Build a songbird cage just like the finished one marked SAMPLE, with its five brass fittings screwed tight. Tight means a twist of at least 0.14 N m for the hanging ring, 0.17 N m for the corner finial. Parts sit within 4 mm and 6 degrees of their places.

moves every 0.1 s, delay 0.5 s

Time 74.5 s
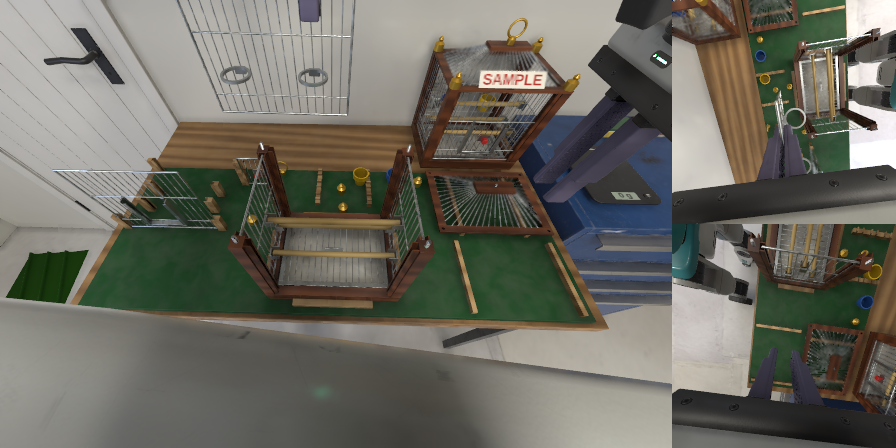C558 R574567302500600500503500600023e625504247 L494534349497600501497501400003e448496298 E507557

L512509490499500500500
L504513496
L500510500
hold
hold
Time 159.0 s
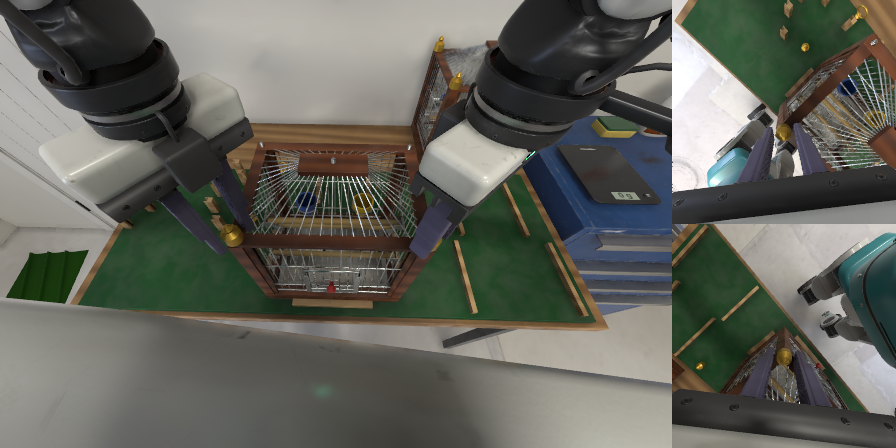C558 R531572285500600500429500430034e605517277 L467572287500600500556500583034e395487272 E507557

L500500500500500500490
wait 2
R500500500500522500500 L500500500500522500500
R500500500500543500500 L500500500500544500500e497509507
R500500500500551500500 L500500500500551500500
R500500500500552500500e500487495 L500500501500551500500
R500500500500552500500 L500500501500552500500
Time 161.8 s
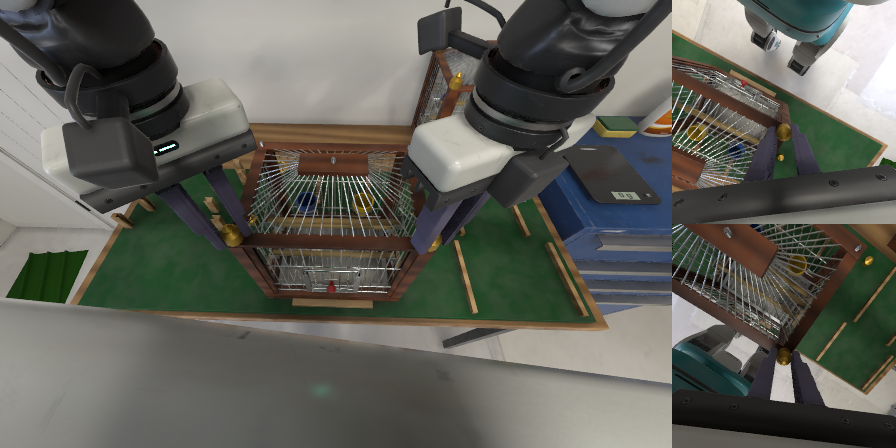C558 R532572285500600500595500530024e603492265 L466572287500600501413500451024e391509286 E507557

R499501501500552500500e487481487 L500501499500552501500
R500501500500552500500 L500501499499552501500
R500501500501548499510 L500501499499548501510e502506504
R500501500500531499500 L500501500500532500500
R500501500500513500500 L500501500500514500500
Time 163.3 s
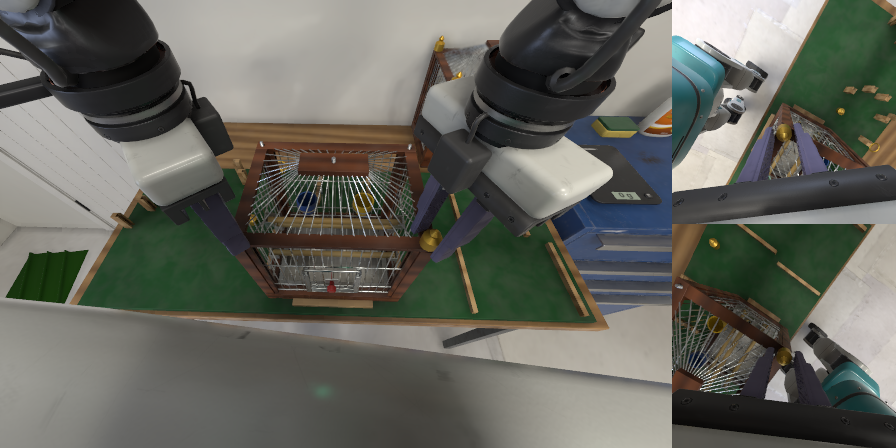C558 R531572285500600500550500414034e595478256 L467572287500600500434500575034e393517290 E507557

R500500500500448500500 L500500500500448499500
R500500500500448500500 L500500500500448500500e499491496
R500500500500449500500 L501500500500449500500
R500500499500449500500e505512506 L500500499500449500500e499489494
R500501499500448500500 L500500500500448499500
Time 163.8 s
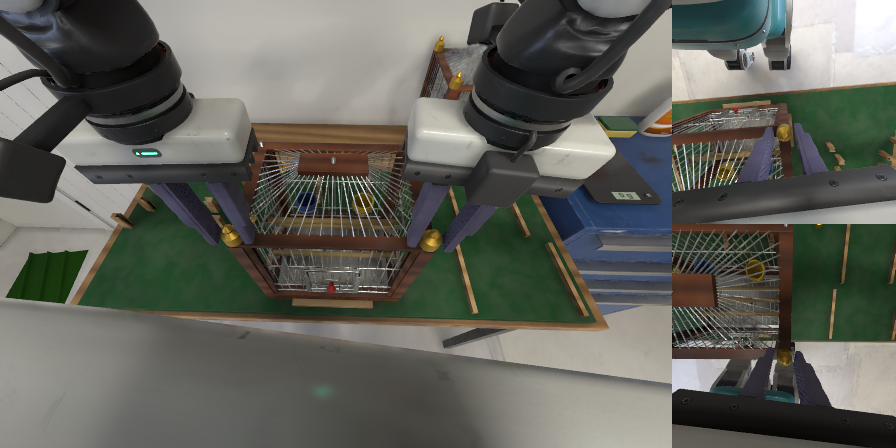C558 R531572285500600500600500493034e601487263 L467572287499600500401500487034e392511287 E507557

R500500500500448500500 L500499501500448499500
R500500501500448500500e503513507 L500500500500449500500e500490495
R500500501500448500500 L500500500500449500500
R500500500500448500500 L500500499500449500500
R500500499499449500500e502512506 L500500500500448500500e501489493
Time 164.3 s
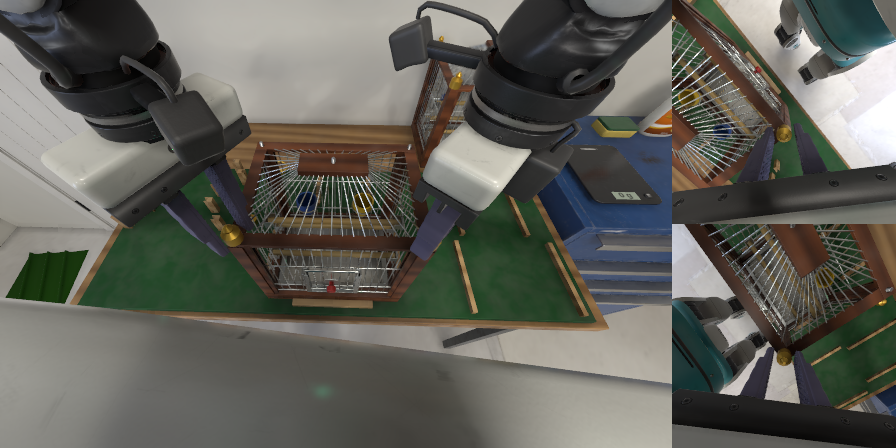C558 R531572285500600500561500579034e604495267 L467572286499600500455500411034e392506285 E507557

R500500500499449500500 L500500501500448500500
R500500500500448500500 L500499500500449500500
R500500500500448500500e500511505 L500499500500449500500e501488493
R500500500500449500500 L500500500501449500500
R500500500500449500500 L500500500501448500500
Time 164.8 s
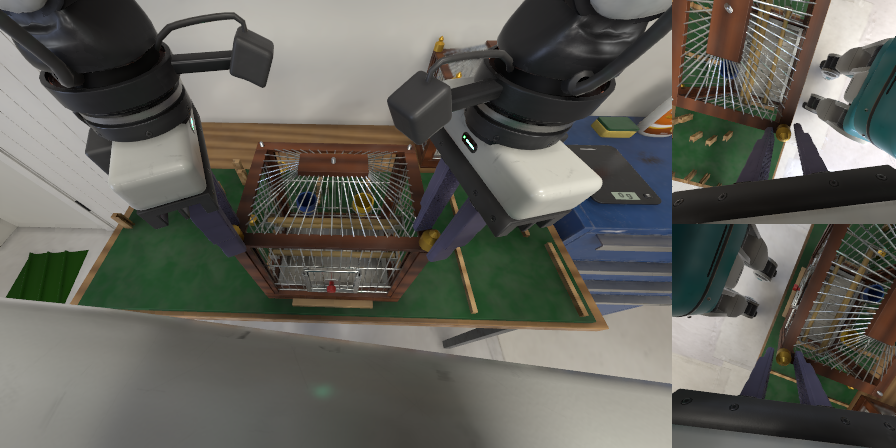C558 R531572285500600500468500595034e605503271 L467572286500600500548500412034e392502282 E507557

R500501500500448500500e499510505 L500500500500448500500e503487491
R500500500500448500500 L500500500500449499500
R500499500500448500500 L500500500500449500500
R500500500500448500500 L500500500500449500500
R500501500500452500482e498508504 L500499500500452500482e505485490
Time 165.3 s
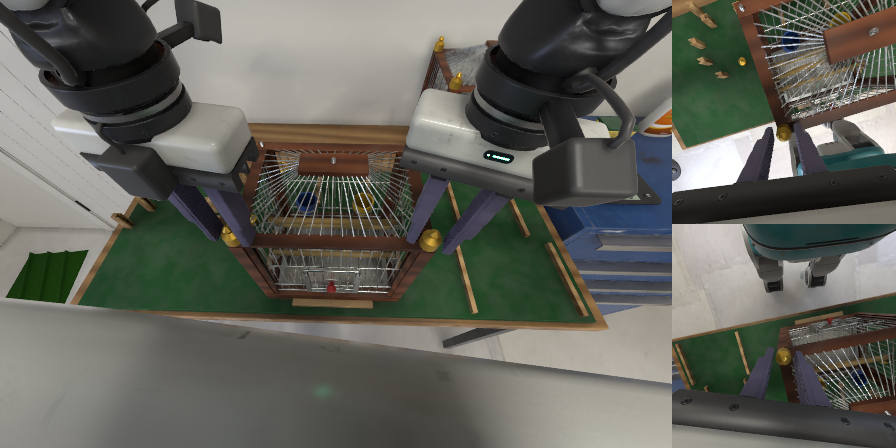C558 R531572285500600500404500528034e606510274 L467572287500600501600500490034e393495278 E507557

R500500500501468500500 L500500500500468500500
R500500500501486500500 L500500499500486500500
R500500500
hold
hold
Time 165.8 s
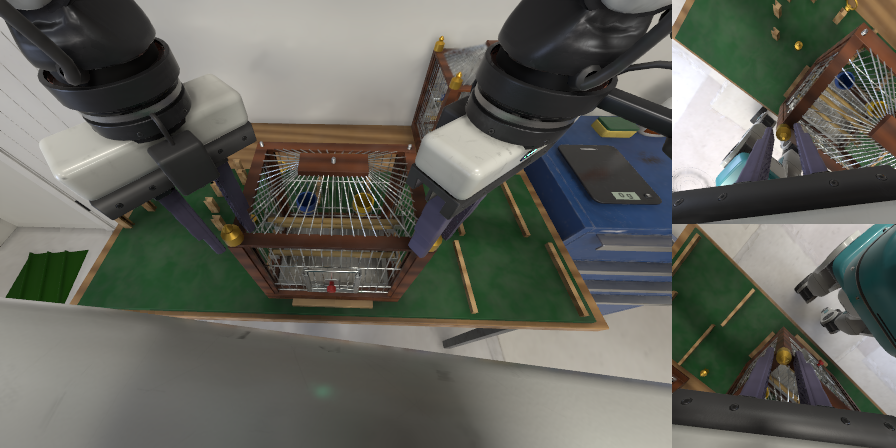C558 R531572285500600499423499436034e605517277 L467572287500600500564500576034e394489274 E507557

L500500500500500500490
R500500500500500500490
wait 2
R500500500500522500500 L500500500500522500500
R500500500500543500500 L500500500500544500500
R500500500500551500500e500489496 L500500500500551500500
R500500500500552500500 L500500500500551500500
R500500500500552500500e500487495 L500500500500552500500e498511508
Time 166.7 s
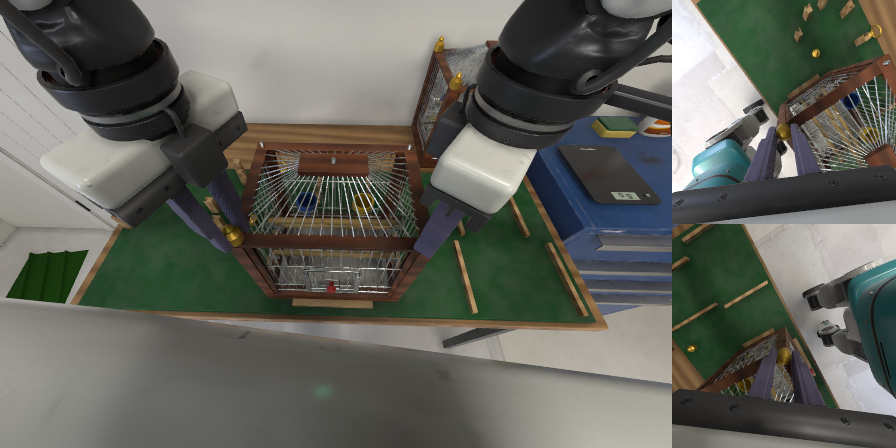C558 R531572285500600500438500422024e605518277 L467572286500600500547500588024e395486272 E507557

R500500500500552500500 L500501500500552500500
R499500500500552500500 L501501500500551500500
R499500500499552500500e499487495 L501501500500551501500e500510507
R499500500500552500500 L501501500500552501500
R499500500500552500500 L501501500500552500500
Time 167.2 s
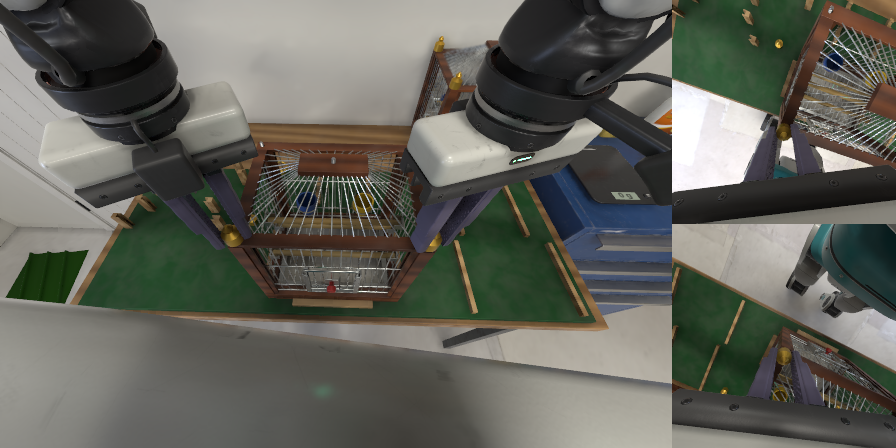C558 R532572285500600500402500481024e606514276 L467572286500600501593500536024e393492276 E507557

R499500500500551500500e499487494 L501501500500552500500e499509507
R499501500500551501500 L501501500500552500500
R499501500500552500500 L501501500500552500500
R499501500500552500500e498486493 L501501500499552500500e500509505
R499501500500552500500 L501501500499552500500
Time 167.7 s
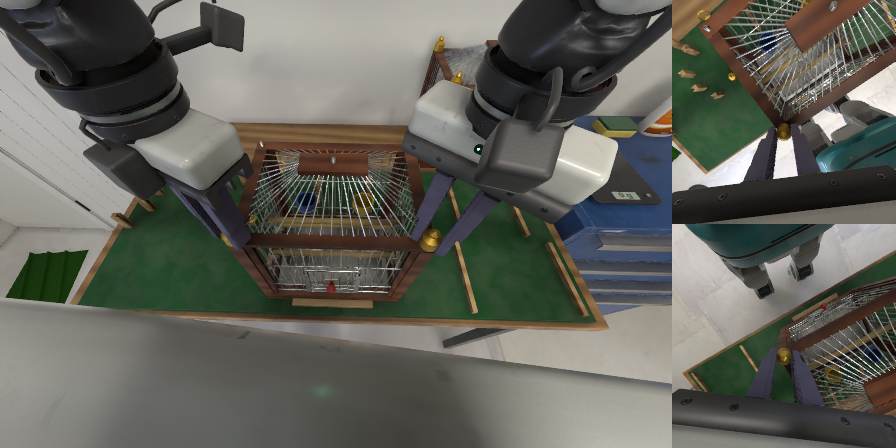C558 R532572285500600500429500571024e606507273 L466572287499600501582501443024e392498280 E507557

R499501500501552500500 L501501500500552500500
R499501501501552500500e497485492 L501501500500551500500
R499501501501551500500 L501501500500551500500
R499501501501551500500 L501501500499552500500e501508505
R499501501500552500500 L501501500499552500500
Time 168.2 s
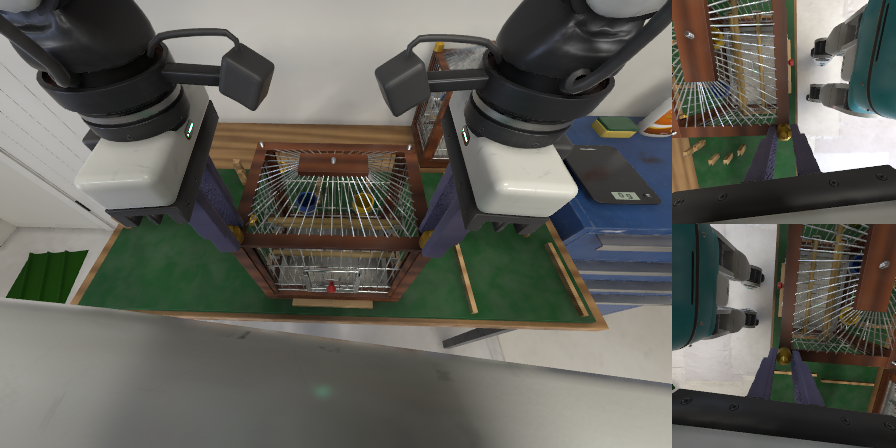C558 R532572285501600500519500598024e605500270 L466572287500600501499501400024e392504283 E507557

R499501501500552500500 L501501500500552500500
R499501501501552500500e493483489 L501501500500552500500e502508505
R499501501501552500500 L501501499500552501500
R499501501501551500500 L500501499500552501500
R500501501500551500500e490482489 L500501500500552500500e502508504
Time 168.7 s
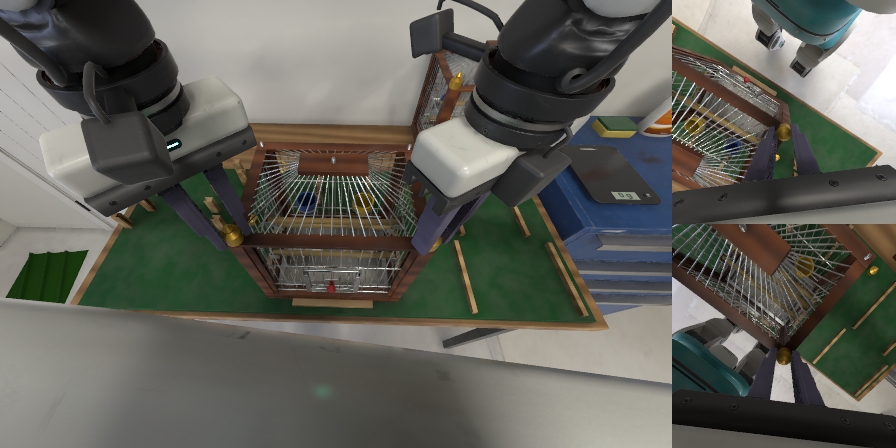C558 R532572285501600500592500540024e603492266 L466572287500600501417500445024e391509286 E507557

R500501501500552500500 L500501500499552501500
R500501501500552500500 L500501500500552501500
R500501501500548500510 L500501500500548500511e502508503
R500501501500532499500 L500501500500532500500
R500501501500514499500 L500501500500514500500
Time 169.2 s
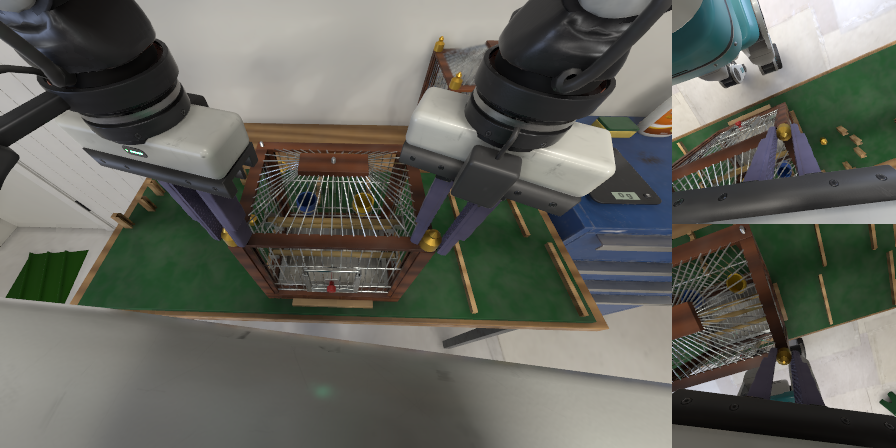C558 R532572285500600500584500446024e599484261 L467572287500600501407500538024e392514288 E507557

hold
R500501500500496500500 L500500500500497500500
R500500499500478500500 L500500500500478500500
R500499499500459500500 L500500500500459500500e498491496
R500500500500450500500 L500500500500450500500
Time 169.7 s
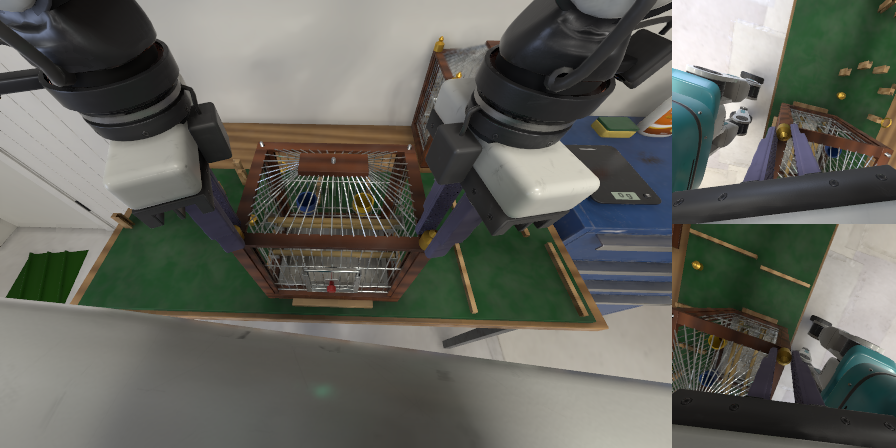C557 R532572285500600500514500401024e594476255 L467572287500600500468500595024e393518290 E507557

R500500501500448500500 L500500500500448500500
R500500500500448500500e509515510 L500500500500448500500e499490496
R500500500500448500500 L500499500500448500500
R500501500500448500500 L500499500500448500500
R500501500500449500500 L501500500500449499500e499491495
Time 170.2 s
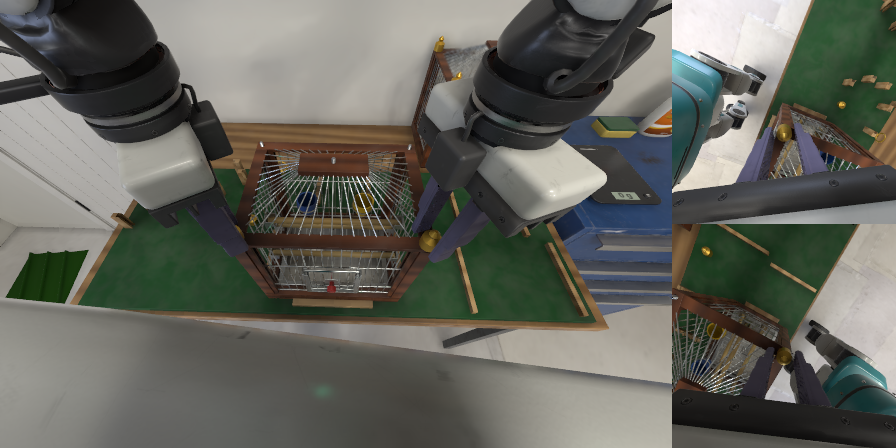C558 R531573285500600500542500409034e596479257 L467573287500600500443500582035e392517289 E507557

R500500500500449500500 L501501500500449499500
R500500500500448500500e506513507 L500500500500448500500
R500500500500448500500 L500500500500448500500
R500500500500449500500 L500500500500448499500e498489493
R500500500499449500500 L500500500500448499500
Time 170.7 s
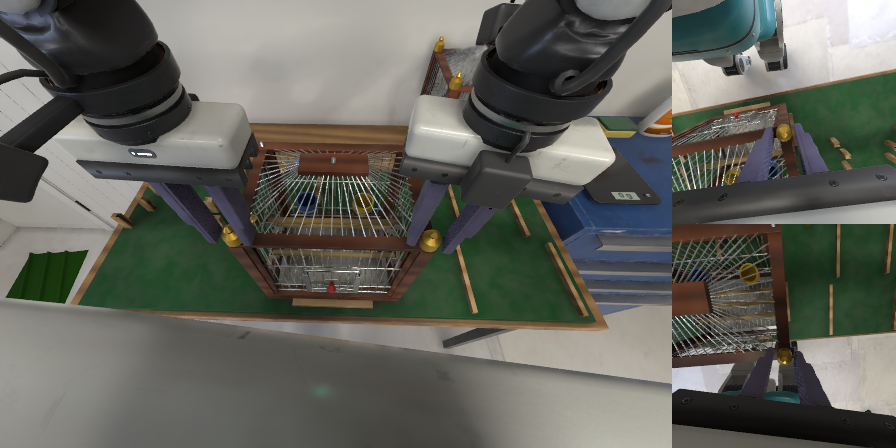C557 R531573285500600500599500484034e601488263 L467572287499600501400499498035e392512288 E507557

R500500500500448500500 L499500500500449500500
R500501500500448500500e503512506 L500500500500449500500e500490494
R500501500500448500500 L500500500500448500500
R500500499500448500500 L500499500500448500500
R500500500500449500500e502512506 L500500500500449499500e500490493
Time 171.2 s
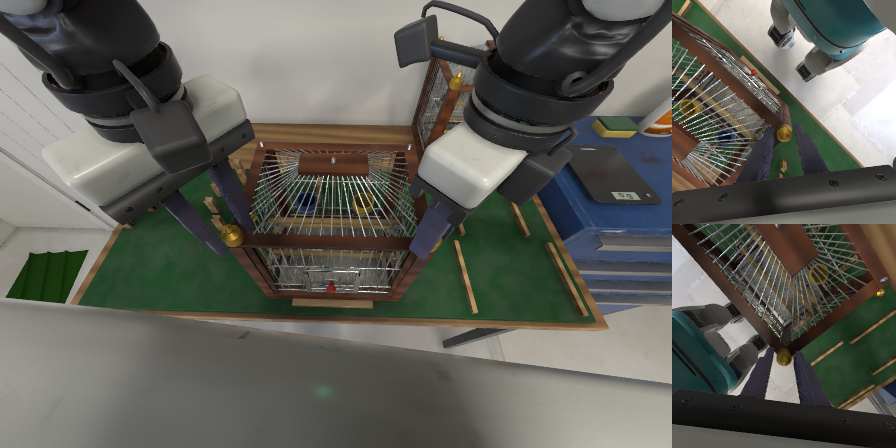C558 R531573285500600500569500573034e604496268 L467573287500600500446500416035e392507285 E507557

R500500500500449500500 L500500500500449499500
R500500500500448500500 L500500500500448500500
R500500500500448500500e500511505 L500500500500448500500e503488493
R500500500500448499500 L500500500500448500500
R500500500500448499500 L500500500500449500500
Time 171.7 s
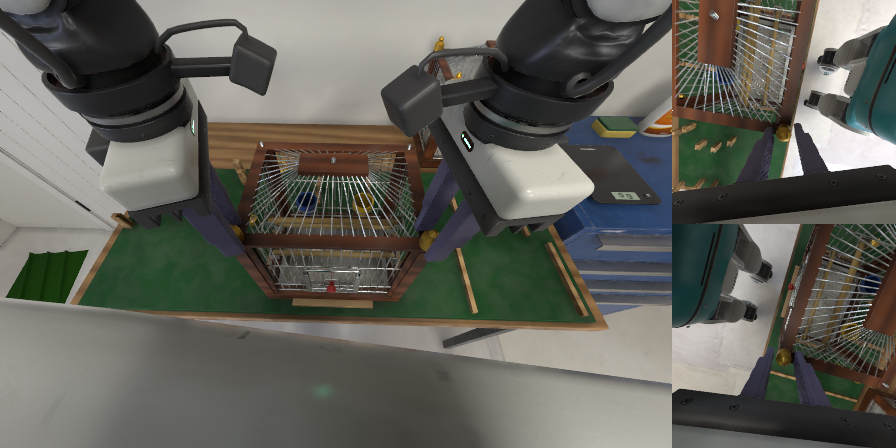C558 R531573285500600500478500597034e605504272 L467572287499600500539500408035e392502282 E507557

R500501500500449500500e499511505 L500500500500449500500e504488492
R500501500500449500500 L500500500500448500500
R500500500500448500500 L500499500500448500500
R500500500500448499500e498510505 L500500500500449500500e505486491
R500500500500452499482 L500500500500452500481
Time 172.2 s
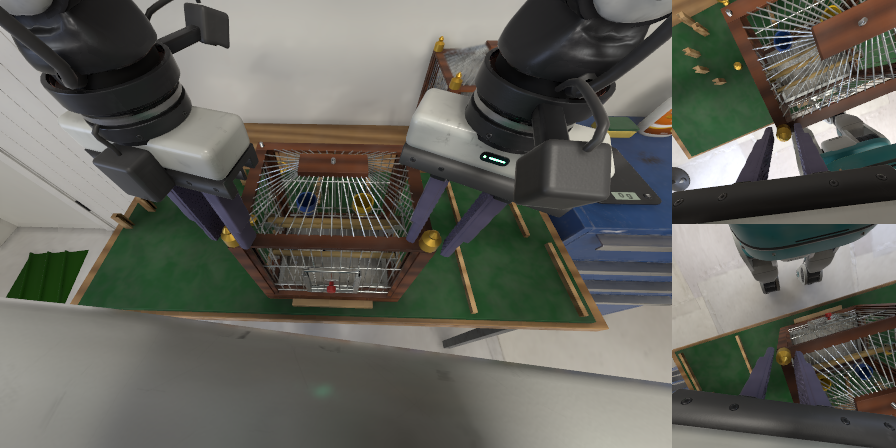C558 R531573285500600500407500536034e606510274 L467573287500600500598500481035e392496278 E507557

R500500500500468500500 L500500500500468500500
R500500500500486500500 L500500499500486500500
L500500500
hold
hold
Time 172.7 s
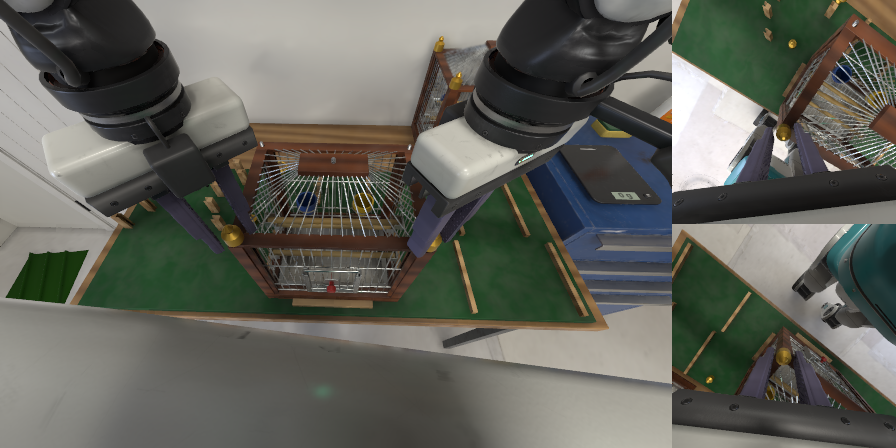C558 R531573285500600500418500443034e605516277 L467572287500600500571500570035e394489274 E507557

hold
hold
R500500500500522500500 L500500500500522500500
R500500500500543500500e501489496 L500500500500544500500
R500500500500551500500 L500500500500551500500
R500500500500552500500 L500500501500551500500e497511508
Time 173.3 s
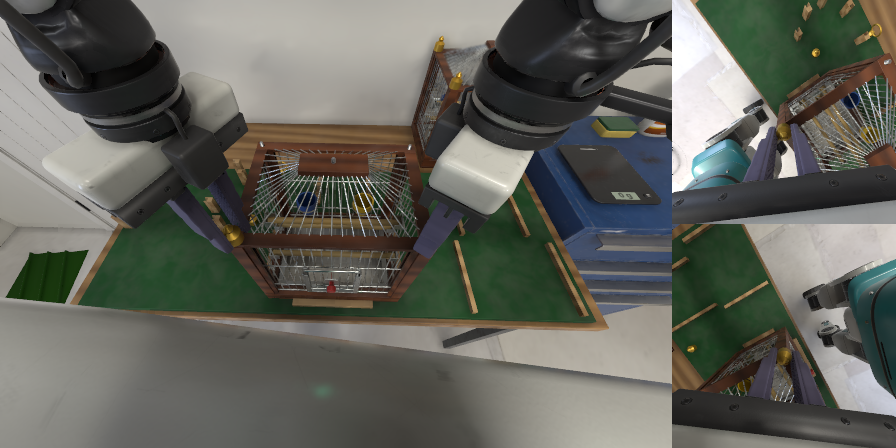C558 R531573285500600500438500422024e605518278 L467572286500600500547500588024e395487272 E507557

R500500500500552500500 L500500501500552500500
R500500500500552500500e500487495 L500500501500552500500
R500500500500552500500 L501500501500552500500
R499500500500552500500 L501500501501552500500
R499500500500552500500e499486494 L501500501501552500500e500509506
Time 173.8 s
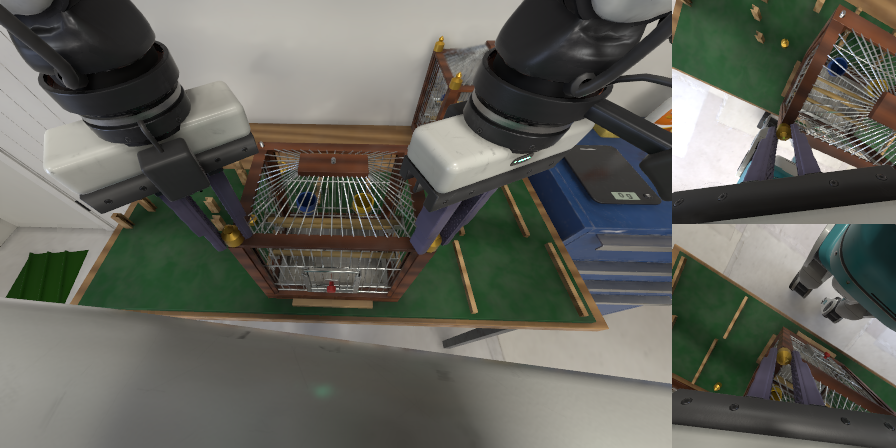C558 R532573285500600500404500471024e605515277 L467573286500600500589500545024e393491275 E507557

R499500500500552500500 L501500501500552500500
R499500500500552500500 L501500501500551500500
R499500500500552500500 L501500501500551500500e500509506
R499500500500552500500e498485493 L501500500500552500500
R499500500500552500500 L501500500500552500500
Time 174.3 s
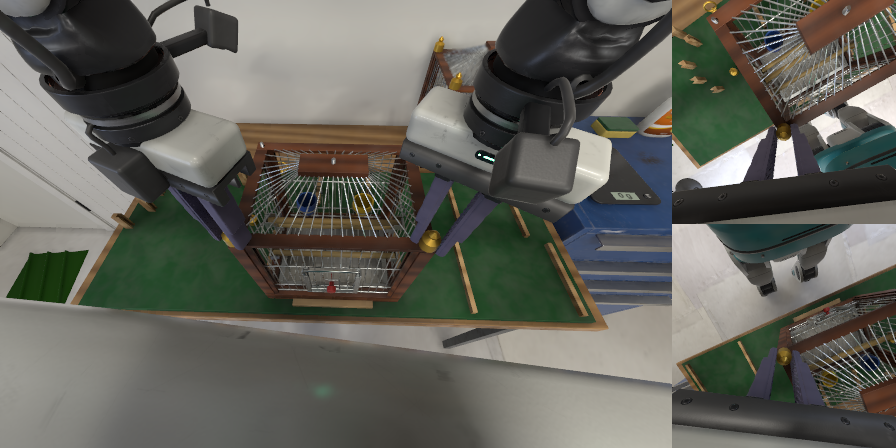C558 R532573285500600500423500564024e606509274 L466573286500600500587500451024e392498279 E507557

R499500500500552500500 L502500500500552500500
R499500501501552500500 L502500500500552500500e500507505
R499499501501552500500 L502500500500552499500
R499499501501551500500e496484491 L501500500500552499500
R499499501501551500500 L501500499500552500500
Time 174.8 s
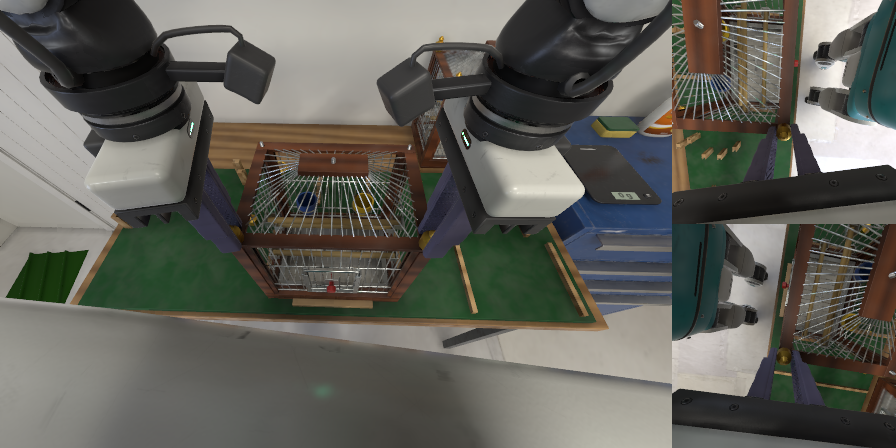C558 R532573285501600500510500600024e605502271 L466573287499600500508500400024e392503282 E507557

R499499501501552500500 L501500499500552500500e501508505
R499499501501553500500 L501500499500552500500
R500500500500500500500 L500500500500500500500
hold
R500500500 L500500500
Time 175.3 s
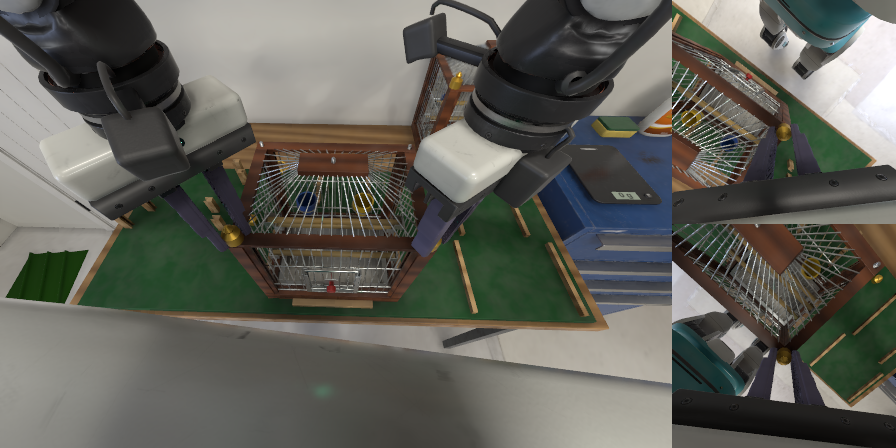C558 R532573285500600500588500548024e603494267 L466572287500600500422500437024e391508285 E507557

hold
R500500500500498500490
hold
R500500500500511500500e498494496
R500500500500531500500
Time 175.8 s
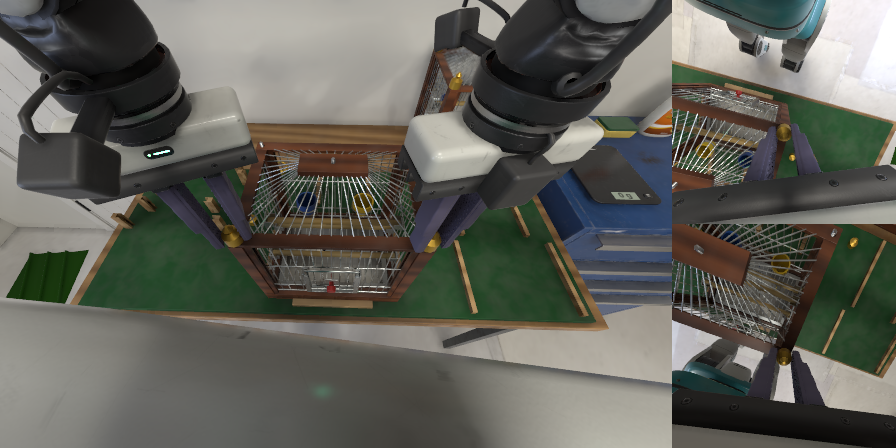C558 R531573285500600500598500519024e602492266 L466573287500600501407500462024e392511287 E507557

R500500500500546500500
R500500500500490500500
hold
hold
hold
hold
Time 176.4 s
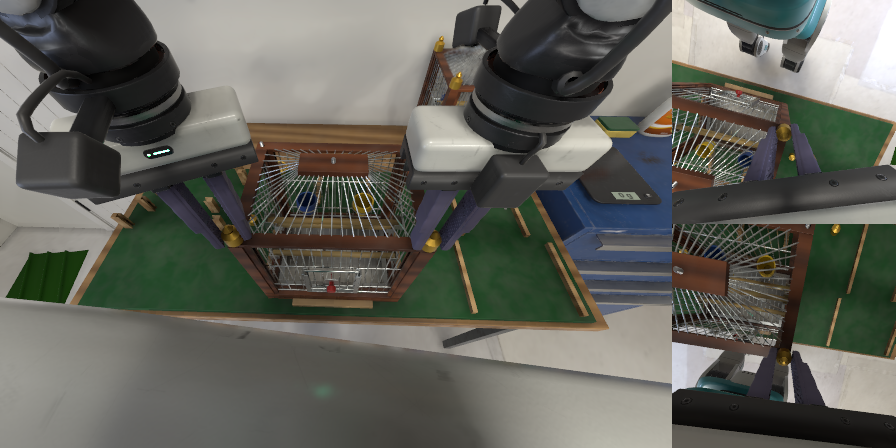C558 R532573285500600500600500491025e602490264 L466572287500600501407500462024e392511287 E507557

R500500501500520500500e497491494 L500500500500522500500
R500500501500539500500 L500500500500544500500
R500500500500547500500 L500500500500553500500
R500500499500548499500 L500500500500553501500e502508505
R500500500500548499500 L500500500500553501500
R500500500500545500510 L500500500500550500510
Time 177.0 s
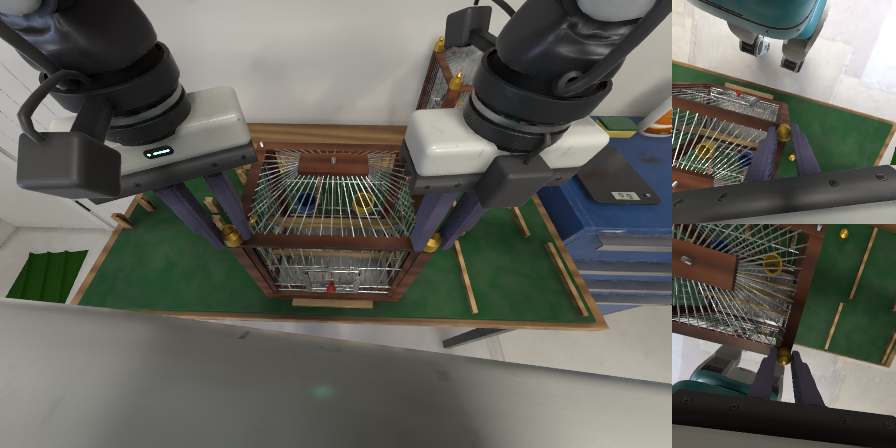C558 R532573285500600500600500508024e602491265 L466573287500600501407500462024e392511287 E507557

R500500500500530500500 L500500500500533500500e500505502
R500500500500514500500 L500500500500515500500
hold
R500500500500502500500
hold
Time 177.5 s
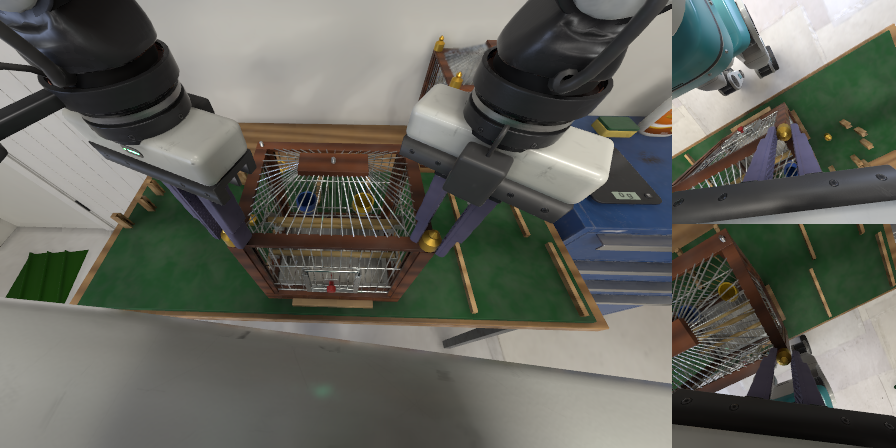C558 R532573285500600499575499434024e599483260 L467572287500600501413499549025e392516289 E507557

hold
hold
hold
R500489500 L500488500
R500479501500500500504 L499475501500500500504
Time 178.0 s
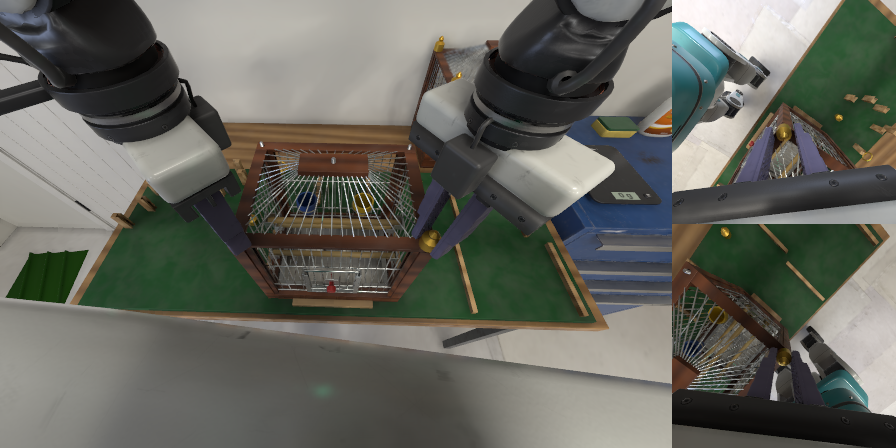C558 R532573285500600500554500416024e598481259 L466572287500600500432500573035e392517290 E507557

R503478504501499499500 L498469508500496501500
R506484510e500497495 L496470517499492501500
R512493522501498499500e502501500 L492473527498487501500e501488496
R518500532501496498500 L489479534498484502500e499484493
R521510538502495497500 L487494538498483502500e497493495
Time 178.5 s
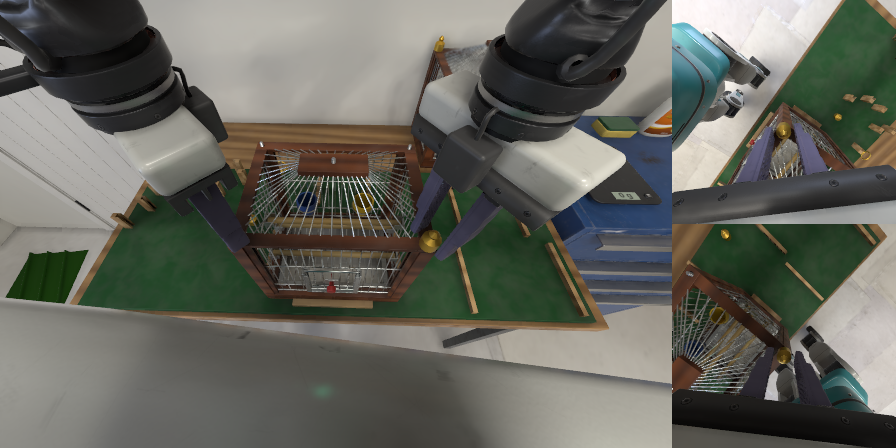C558 R532570285500600500553500415038e598481258 L466569287500600500432500573035e393517289 E507557

R523518540502494497500 L484510540498484501500e496506499
R520526540503494497500 L481522542498483501500e495513501
R517532538503495497500 L480528543498483501500e496515502
R515534537502496498500 L481532542499483501500
R512533539502497499500 L483535539499484501500
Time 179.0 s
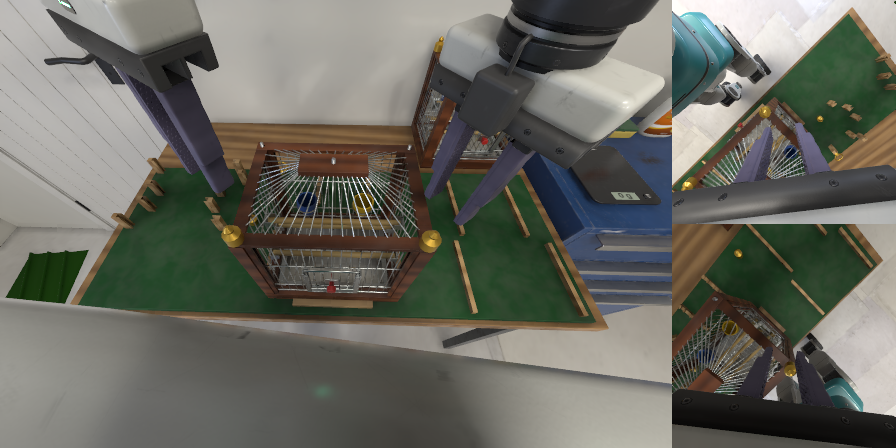C558 R538565296502600501557500418038e599481257 L463555300498600497418500557039e393510288 E507557

R510533540502498499500 L485540535499485501500
R508534540502498499500 L487546530499487501500
R507533540 L490551523499489501500
R508533539 L493553517500492501500e501518504
R508533540502499499500 L496555510501494500500
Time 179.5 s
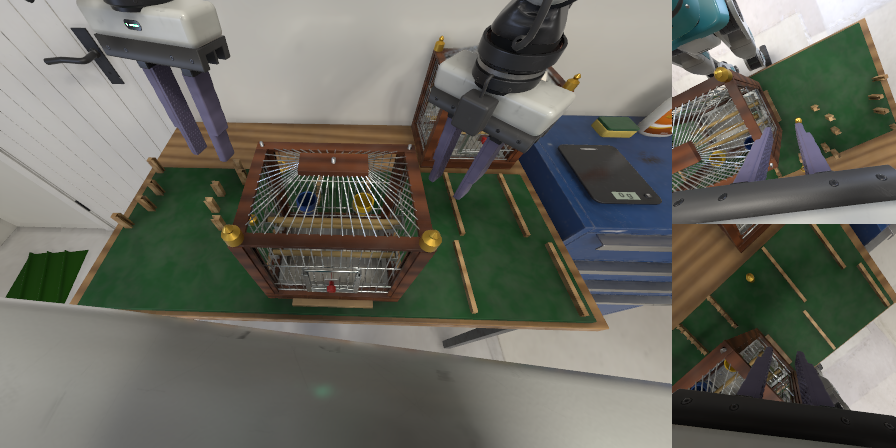C558 R548580317506600504564499423038e599490267 L453568322498600492404501529039e391516288 E507557

R508533540502498499500e489535520 L499555504501496500500
R507533540 L499555501500497500500
R508533540502499500500 L501550500500497500500
R507531538 L500539500
R506529535502499500500 L500526500
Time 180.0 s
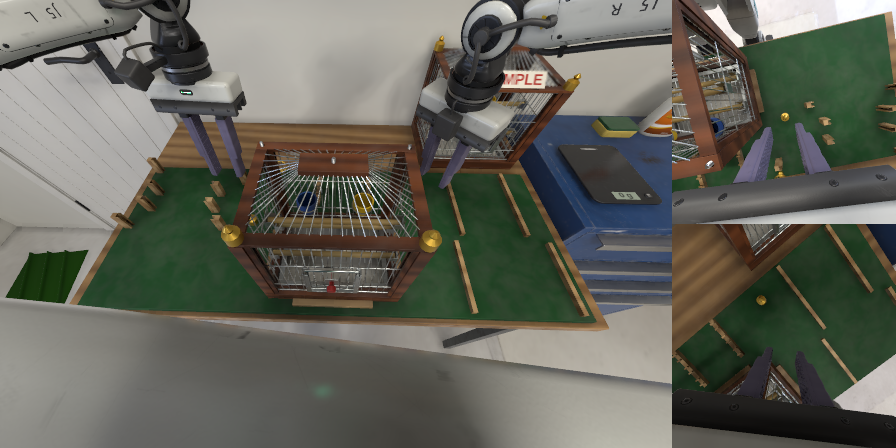C558 R553598338508600506566499425038e594503279 L447594335499599488400500508039e392526291 E507557

R504522527 L500513500501499500500
R502515519502499499500
R500507511 L500500500
R499502504501500500500
hold
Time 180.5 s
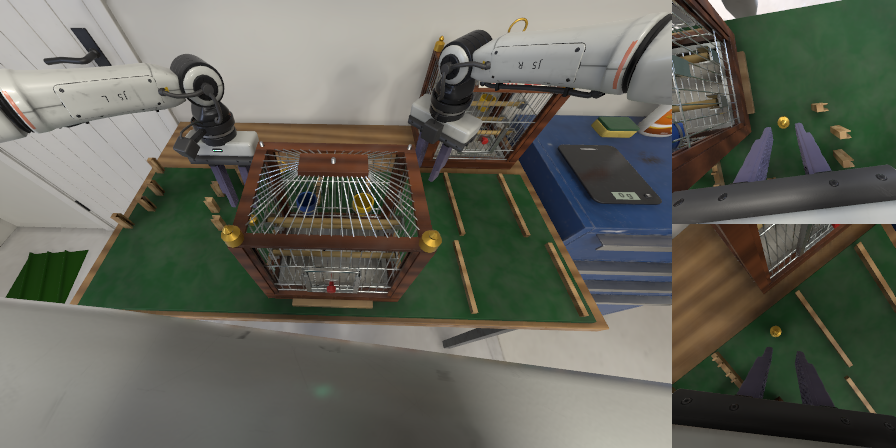C558 R557616359508599507568499427038e584523289 L446620335499599488400500503039e394537293 E507557

hold
R501508501 L500507499
R501516502 L501515498
R501523502 L501522497
R501523502 L500523497
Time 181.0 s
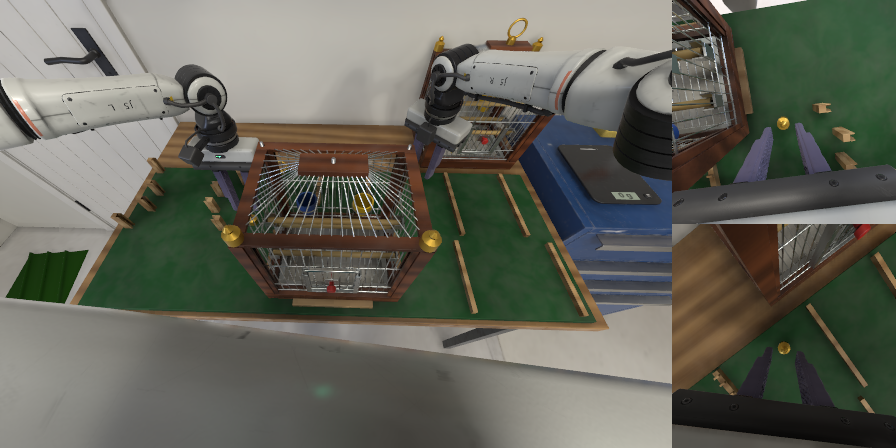C558 R558621366509599508569500427038e576532293 L447622335499599488400500502039e394538293 E507557

R500520502 L500519498500500499500
R501514502500499500477 L500513499500500499477
R501508501 L500508499
hold
hold
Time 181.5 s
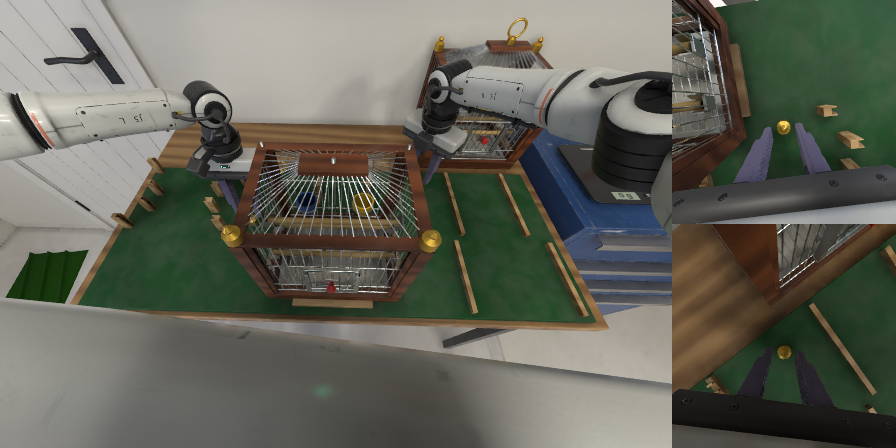C558 R559629366509599508569500427038e574537293 L447629334499599488400499502039e394540293 E507557

R500500500
hold
L500500500
hold
hold
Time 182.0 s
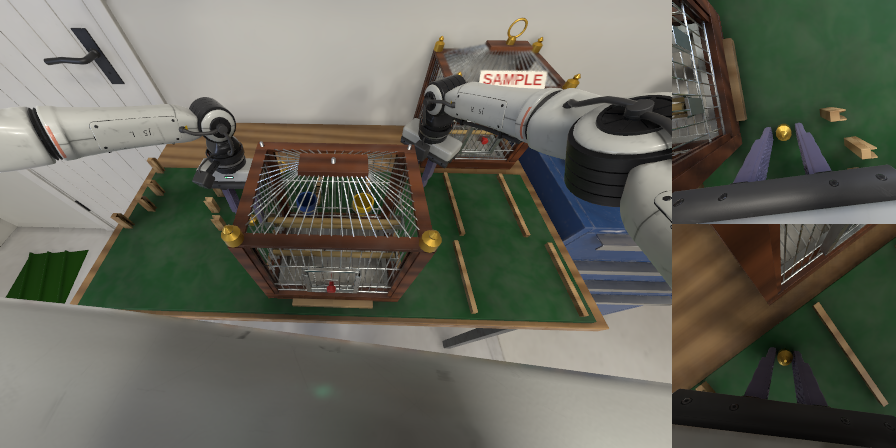C558 R559634367509599508569500428024e571542293 L447634334500599488400500502039e395543293 E507557

R499489499 L500488500
R498476497 L500474501500497500500
R493464492 L500460504500491500500
R488459487 L499451507500486500500
R485455484 L498446509499483500500
R484453482 L498446509499481500500
R483452482 L501445508500481500500
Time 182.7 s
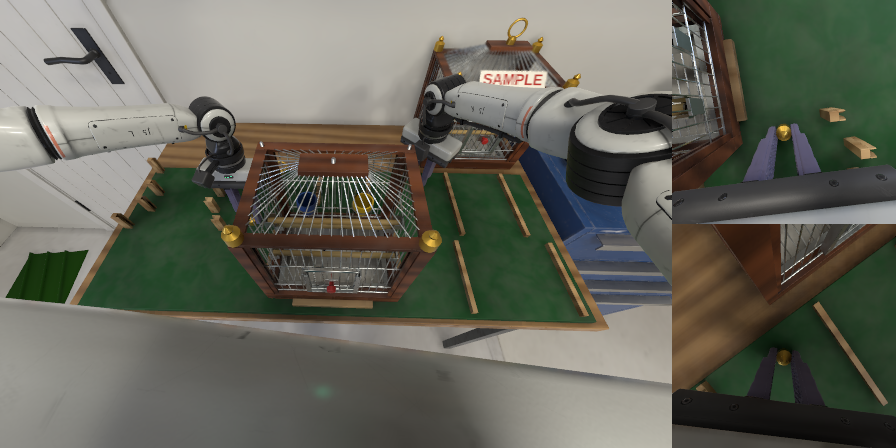C558 R559633367509599508569500428024e572541293 L447632334500599488400500502024e394543293 E507557

R483452483e502465491 L504445505500483501500
R483452483 L510446500499485501500
R483452482 L517448496499486500500e509475503
R483453481 L524451493500486500500e511477504
R483455479 L530455492500485500500e515479506
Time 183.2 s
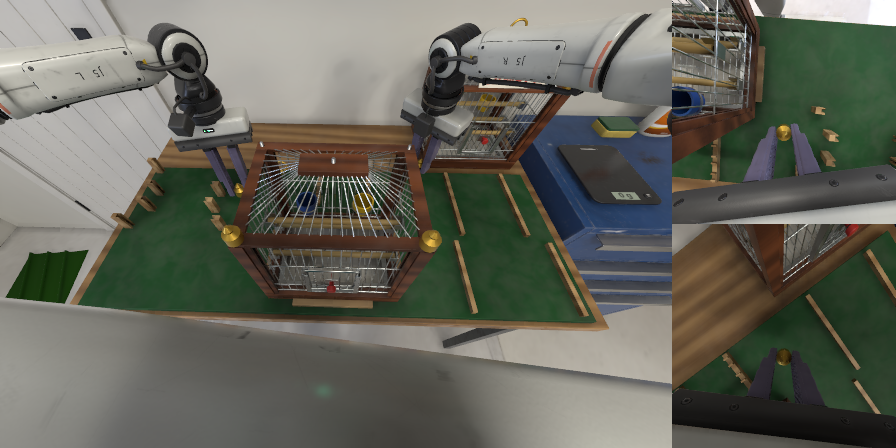C558 R552610360509599509569500428024e580522290 L446606338503599488403501476024e392533292 E507557

R483457475 L533463492500486500500
R483460472 L532471493500487500500
R484467471 L524484494500490500500
R486476472500501500500 L515497496500494499500
R490490479 L507510499500497499500
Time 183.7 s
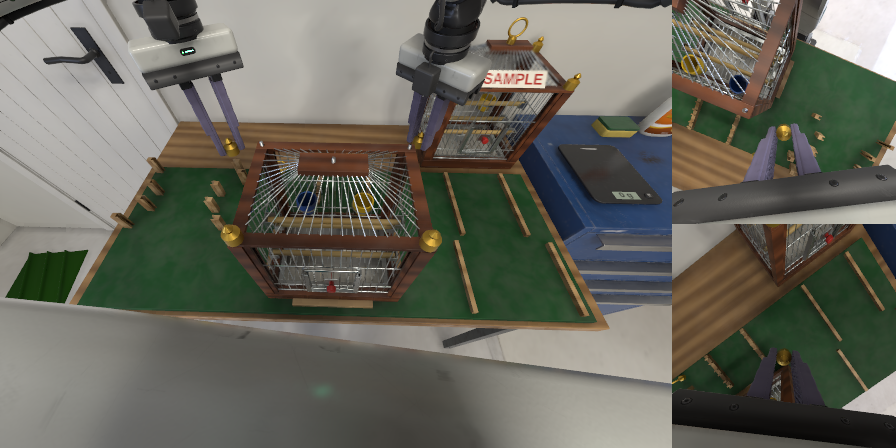C558 R543584350509599509569500428024e581505285 L453577337506599490414500448024e395521293 E507557

R494502487499500500500 L502515500
R497511494 L500511501
R499514498
R500510500
hold
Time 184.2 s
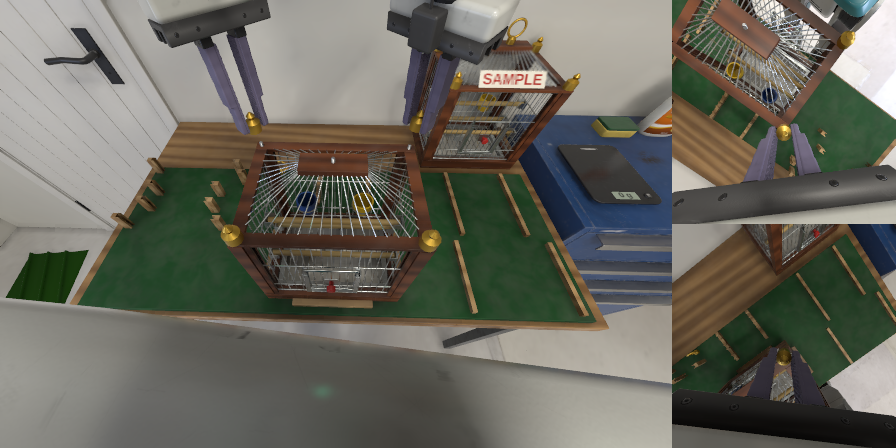C558 R534565336509599509569501427024e582492278 L467565334508599492427500432024e403514296 E507557

hold
hold
R500502500 L499503499499500500500
R500504501 L499506499
R500505501500499500500 L499507500
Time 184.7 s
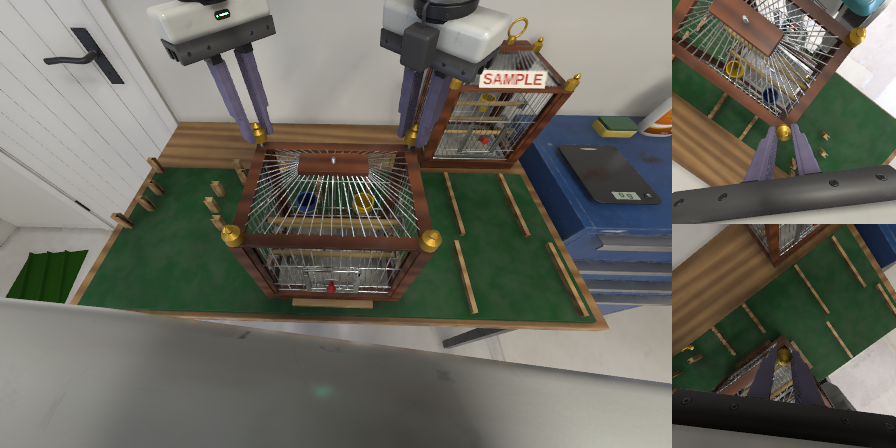C558 R533569332509599508569500427024e583492278 L468569334508599492428500431024e402516296 E507557

R500504501 L500506500
R500504500
R500505500
hold
hold
hold
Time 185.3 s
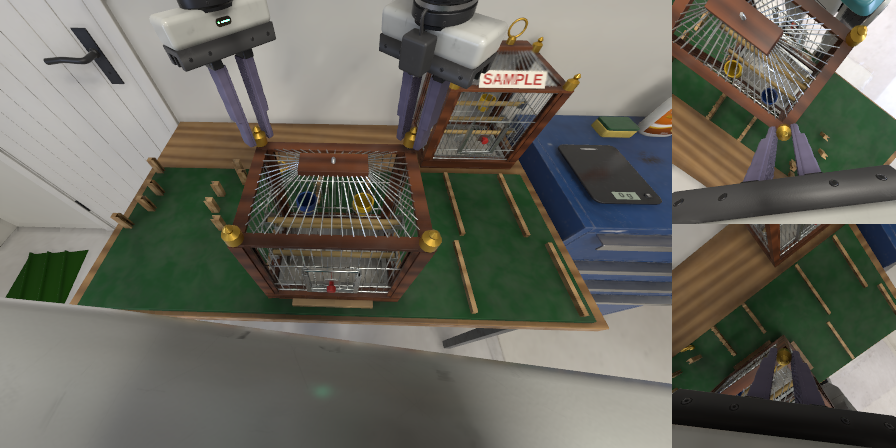C558 R533570332509599508569500428024e583493278 L468571334509599491428500431024e402517296 E507557

R500500500 L500500500500500500500
hold
hold
hold
R500500500500500500510 L500500500500500500511
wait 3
R500500500499500501500 L500500500501500501500
R500500501497500504500 L500500500503500504500
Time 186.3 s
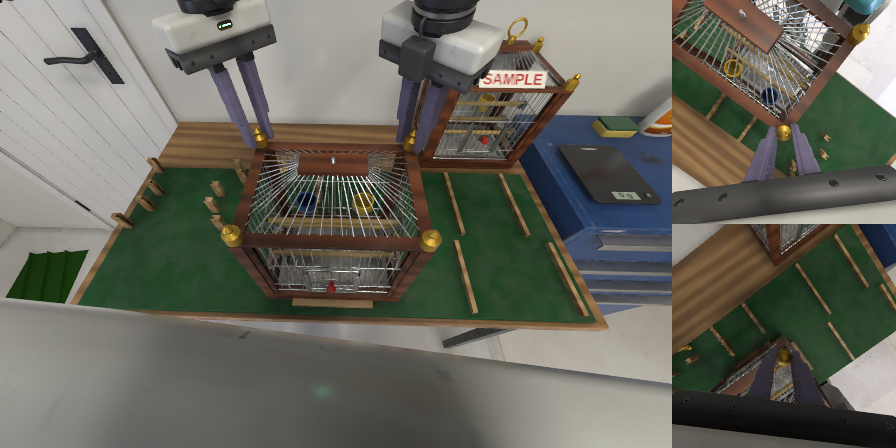C558 R533572332509599508569500428024e583494278 L468571334509599491428500431024e402518296 E507557

R500500501495500506500 L500500499505500506500
R500499500495500506500 L500499499506500505500
R499499500496491504500 L499499500505491504500
R499499500498470502500 L499500500502470503500
R500500500499453500500 L500500500500453501500
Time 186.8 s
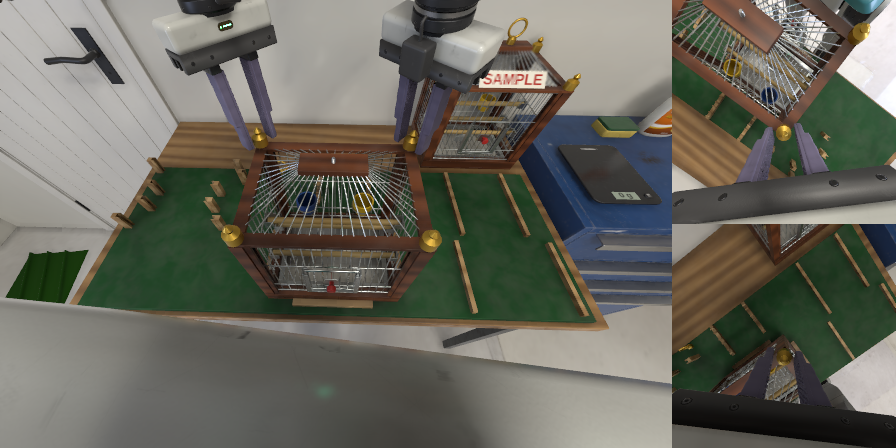C558 R533572332508599507569500428034e584494278 L468571334507599492428500431035e402517296 E507557

R500501500500446500500 L501500500500446500500
R500500500500445500500 L500500500500444500500e501492498
R500500500501445500500 L500500500500444500500
R500500500501445500500e502507503 L500500500500445500500
R500500500500444499500 L500500500500445500500
